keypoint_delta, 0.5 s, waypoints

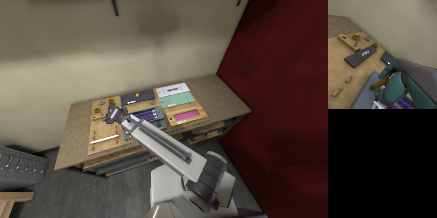R -319 712 456, -2 100 1, -30 -2 95, 27, tips 15 27 122, 24 69 123, 7 69 123, -8 31 76, -18 32 67. Base. Camera 1658, 0 80 60, 100 0 0

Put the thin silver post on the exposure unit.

R498459503502498499504501490t500500500i500500500m500500500r500500502l500500503 B500500500
